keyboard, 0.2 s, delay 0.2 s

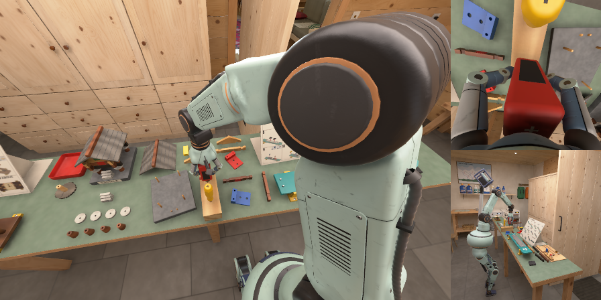R -77 532 317, 1 100 -7, -98 2 19, 30, tips 0 -28 145, 10 23 142, -14 7 143. Base. Head -9 52. Camera 678, 0 78 62, 100 0 0

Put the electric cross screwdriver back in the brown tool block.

> z20 thumb 0 -10 1 index 13 5 2 middle -14 9 2
